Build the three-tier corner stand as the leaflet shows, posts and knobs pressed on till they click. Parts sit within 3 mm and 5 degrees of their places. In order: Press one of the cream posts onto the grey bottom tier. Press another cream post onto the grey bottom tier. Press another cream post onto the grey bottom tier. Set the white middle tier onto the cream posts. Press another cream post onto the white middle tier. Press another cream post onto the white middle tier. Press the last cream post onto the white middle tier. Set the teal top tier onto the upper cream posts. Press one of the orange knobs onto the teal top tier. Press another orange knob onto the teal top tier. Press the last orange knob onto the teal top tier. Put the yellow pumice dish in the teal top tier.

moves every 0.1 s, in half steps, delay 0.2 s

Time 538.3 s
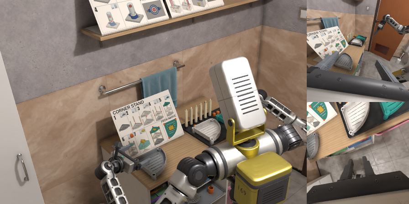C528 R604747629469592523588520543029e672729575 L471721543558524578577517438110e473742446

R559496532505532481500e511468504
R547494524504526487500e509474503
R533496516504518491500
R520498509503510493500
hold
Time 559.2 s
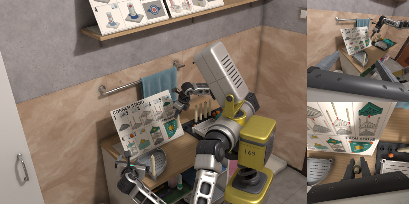C528 R517753668471593521559500581017e602716675 L466721533506524597598517490110e521742453

R423510422500482502500
R423510420500480502500
R421510421500480500500
R421510423500482500500
R423510422500482502500
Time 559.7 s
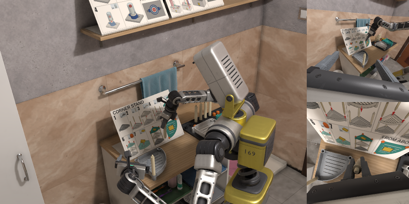C528 R497756647467593516544500590017e578721668 L466721533505524597598517490110e521742453

R423510422498482502500
R423510422500482500500
R426508426500484500500
R433506431500484502500
R448506446500488502500
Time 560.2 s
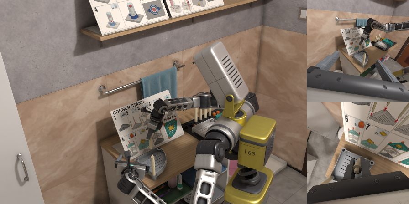C528 R476759625466593510528500596017e556721655 L466721533505524597598517490110e521742453

R465504464500492500500
R483502483498496500500
hold
hold
hold
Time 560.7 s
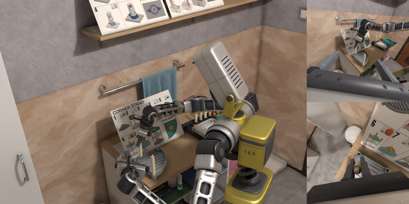C528 R464760613465593507519499598017e545720643 L466721533505524597598517490110e521742453

R490502502
R479506506
R472510505
R474512505
R482514503
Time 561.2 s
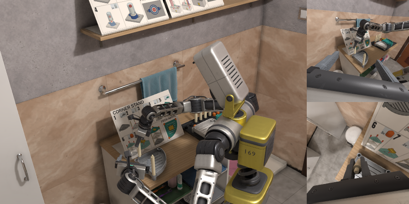C528 R461761613465593506518500598017e544720642 L466721533506524597598517490110e521742453

R490518502
R496520501
R498520500
R500520500
R500524500
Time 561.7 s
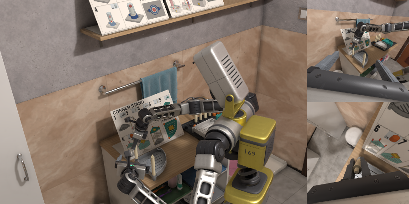C528 R457765614465593507519500598017e543720639 L466721533506524597598517490110e521742453

R500526500
R498526500
R498526500
R498536502
R498538502500500500500
